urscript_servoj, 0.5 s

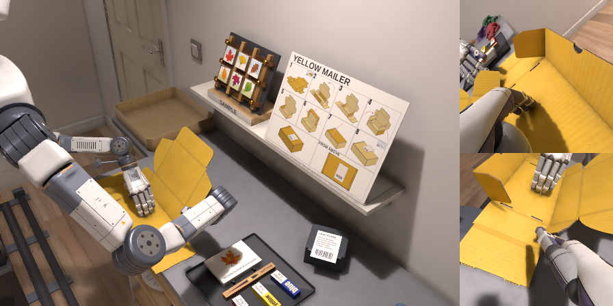R joints 24 44 -40 80 78 -78 -62, 434 -295 864, -27 -18 -95, 14 96 -22, 26, tips 56 104 74, 25 140 102, 4 150 106, -18 144 98, -40 123 85. L joints 12 19 -40 91 56 -69 -65, 383 23 835, 1 -3 -100, 10 99 -3, 96, tips 16 10 122, 21 -105 124, 4 -106 125, -13 -107 121, -28 -105 102. Torso joints 870. Base. Camera -53 -1118 1899, 49 65 -58, 79 -61 -1
servoj([0.4248, 0.7704, -0.6930, 1.3881, 1.3587, -1.3631, -1.0839]) # right
rq_move(186) # right
set_thumb([0.056, 0.104, 0.074]) # right
set_index([0.025, 0.140, 0.102]) # right
set_middle([0.004, 0.150, 0.106]) # right
set_ring([-0.018, 0.144, 0.098]) # right
set_little([-0.040, 0.123, 0.085]) # right
servoj([0.2095, 0.3286, -0.7039, 1.5891, 0.9804, -1.2010, -1.1352]) # left
rq_move(0) # left
set_thumb([0.016, 0.010, 0.122]) # left
set_index([0.021, -0.105, 0.124]) # left
set_middle([0.004, -0.106, 0.125]) # left
set_ring([-0.013, -0.107, 0.121]) # left
set_little([-0.028, -0.105, 0.102]) # left
set_torso([0.870])
set_base([0.000, 0.000, 0.0000])

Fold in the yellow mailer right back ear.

servoj([0.2710, 0.8779, -0.7263, 1.8807, 1.0076, -1.2918, -0.4624]) # right
rq_move(182) # right
set_thumb([0.055, 0.104, 0.074]) # right
set_index([0.029, 0.145, 0.094]) # right
set_middle([0.004, 0.153, 0.102]) # right
set_little([-0.040, 0.123, 0.084]) # right
servoj([0.2119, 0.3225, -0.7121, 1.5668, 0.9595, -1.2000, -1.1267]) # left
rq_move(27) # left
set_thumb([0.017, 0.008, 0.122]) # left
set_index([0.022, -0.105, 0.125]) # left
set_middle([0.002, -0.101, 0.127]) # left
set_ring([-0.013, -0.108, 0.121]) # left
set_base([0.000, 0.000, -0.0001])
